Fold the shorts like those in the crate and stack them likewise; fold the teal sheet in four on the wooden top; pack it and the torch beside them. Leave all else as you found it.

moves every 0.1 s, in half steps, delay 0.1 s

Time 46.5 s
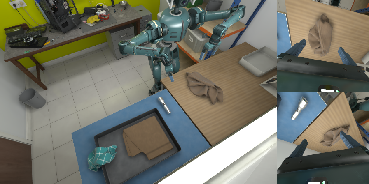C557 R554686407537593498507499600110e467649443 L627681446501600496590501543110e677628503

L499500498
hold
R505504503500498500496 L504502501
R528530513 L527502507498506499500
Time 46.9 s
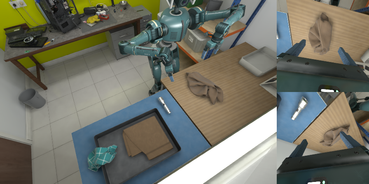C557 R554686407537593498507499600110e467649443 L627679445501600497590501543110e677627503

R554558523500498500496 L552500515495512497500
R568570529500496500500 L563500518493514498500
R568570529500496500496 L564500520494514500500
R566572530500496500500e547504466 L563500518496514499500e535510551
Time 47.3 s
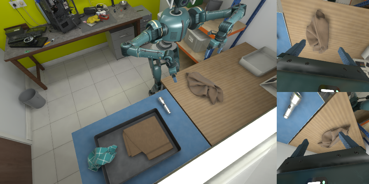C557 R563696411537593499505500600103e472650439 L636679448502600493593501536110e683629509

R566572530500496500497 L563500518495516497500
R566570530499496498500 L563500518493516498500
R566570530499496498496 L563500518493514498500
R568572529500496500500 L564500520495514497500
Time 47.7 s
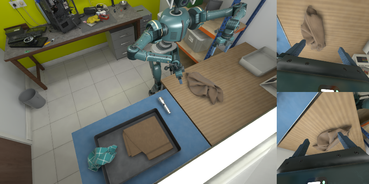C557 R578712417537593500502500600096e483652431 L650679452502599489597501525110e690632520

R568570529500496500496 L564500520495514497500
R566570528e572526474 L563500518493514498500
R561566527500498500500e571522479 L559500517493514498500
R538540517500498500500 L536500511
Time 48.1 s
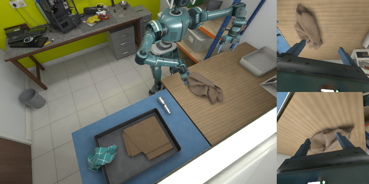C557 R592727424537593501499499600088e499658425 L663679456502599484599501515110e695637531

R514514506
R499500498
hold
hold
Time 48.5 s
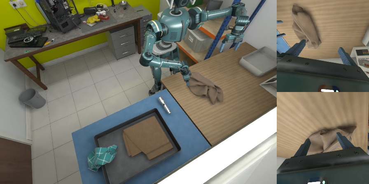C557 R597733426537593501498499600088e505660423 L668679457502598482599500511110e696638535

hold
R518532497498494509494
R536564494497490519487
R544580494498488523500 L502502499
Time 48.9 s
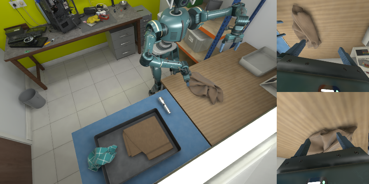C557 R599735426535594501496500600086e507661423 L668679457502598483599500511110e696638535

R542572495498490521500
R526550497499494513500
R510528499
R501516498
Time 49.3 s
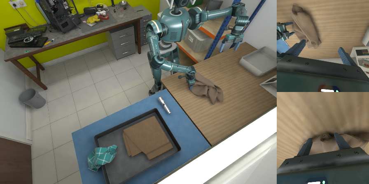C557 R607750425521598503489500599075e525668422 L668679457502598483599500511110e696638535

R502514499
R502516499
R502516499
hold
